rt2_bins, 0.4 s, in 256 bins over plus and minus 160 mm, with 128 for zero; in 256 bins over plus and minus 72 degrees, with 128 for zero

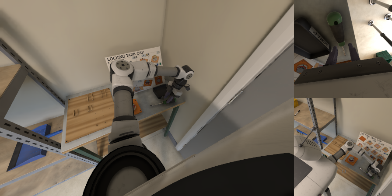R 587 -343 850, 5 37 -93, -99 13 0, 34. Base. Camera 240 -32 1388, 59 -27 -76, -41 -91 0

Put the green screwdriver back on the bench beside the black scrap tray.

0 119 139 177 128 128 128 175 128 128 128
